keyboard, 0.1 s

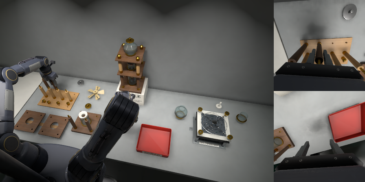R -85 906 531, 0 100 1, 90 0 -43, 72. L -652 982 907, 0 100 -1, 94 0 -35, 26. Base. Camera 1887, -2 77 64, 100 2 0

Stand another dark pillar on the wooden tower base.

L> x26
